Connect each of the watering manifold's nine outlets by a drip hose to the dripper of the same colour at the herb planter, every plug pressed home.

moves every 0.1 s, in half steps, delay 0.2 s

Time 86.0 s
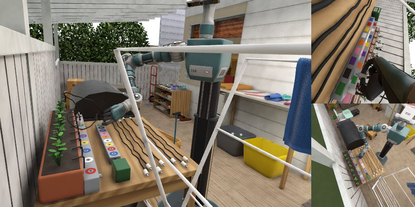C514 R433587485409542496503498400001t517535606i521557607m506545562r490543556l478542551e457512572

R498498501
hold
hold
hold
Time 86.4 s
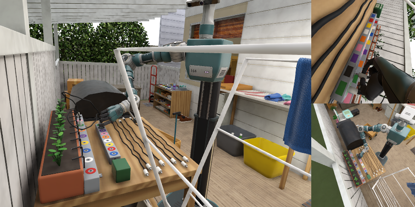C514 R431587485409542496503497400001t517535606i521558607m506545562r490543556l478542551e457512572

hold
R501502502496500499500t504516491i501486492
R499504502491500496500t504518490i501485491
R501506502t504519489i502484490
R502508499
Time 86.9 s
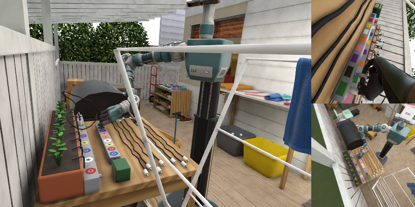C514 R431588485410543494503494400001t518535606i518557607m506545562r490543556l478542551e457512572

R502508499499502498500i503484491
R501508502499502496500
R505510503500500494500
R508512506
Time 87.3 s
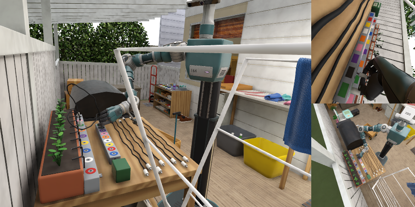C514 R430588485410544494502492400001t517536606i519558607m506545562r490543556l478542551e457513572

R508514508501500496500
R506516509498500494500t503518490
hold
hold
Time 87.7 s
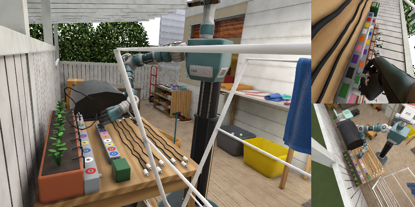C514 R431589485412547494502491400001t516536605i519558607m506545562r490543556l478542551e457512573

R506514507504500499500
hold
hold
R506512507
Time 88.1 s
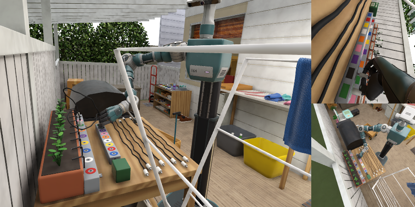C514 R431589485412548494502491400000t515536605i519558607m506545562r490543556l478542551e457512573

R503506505503500505500
R502498501503500510500
R502492501503498510500
R502488501
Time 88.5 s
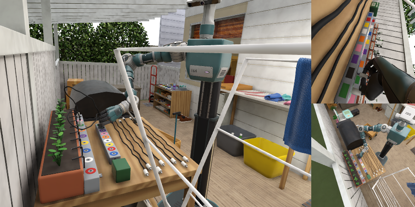C514 R430589485411545494502492400000t516536606i519558607m506545562r490543556l478542551e457513572

hold
R504494499
hold
hold
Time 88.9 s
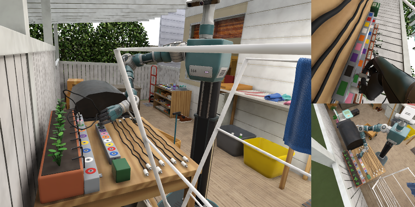C514 R430587485410543494503493400000t516536606i519558607m506545562r490543556l478542551e457512573

hold
hold
hold
hold
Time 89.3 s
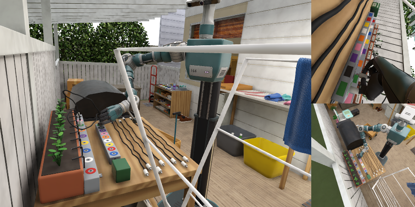C514 R430587485410543494503493400000t516536606i519558607m506545562r490543556l478542551e457512573

hold
hold
R513482501
R525464500502502499500
R533452500505508495500
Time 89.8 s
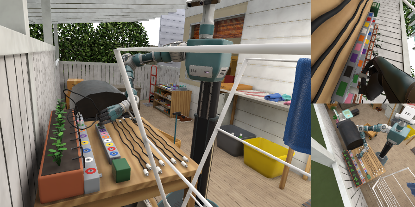C514 R431586485410543494503493400000t516536606i519558607m506545562r490543556l478542551e457512573

R533450500510514491500
R529458501510514491500
R523470500509512494500
R513484501e496492493
